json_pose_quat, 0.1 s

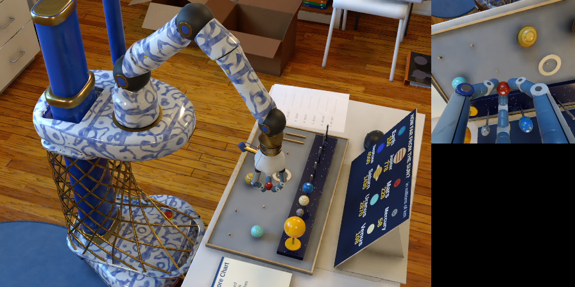R 539 -117 95, 0 1 -100, 69 72 1, 18, tips 0 -17 146, 15 9 146, -14 8 146. Camera 782 -1259 1378, -24 68 -69, 95 31 -3
{"arm": {"position": [0.539, -0.117, 0.095], "rotation": [0.002, -0.373, -0.928, -0.005], "gripper": 0.018, "thumb": [0.000, -0.017, 0.146], "index": [0.015, 0.009, 0.146], "middle": [-0.014, 0.008, 0.146]}}

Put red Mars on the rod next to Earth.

{"arm": {"position": [0.577, -0.090, 0.113], "rotation": [0.003, -0.381, -0.924, -0.004], "gripper": 0.003, "thumb": [0.000, -0.002, 0.139], "index": [-0.004, -0.002, 0.135], "middle": [0.004, -0.003, 0.135]}}
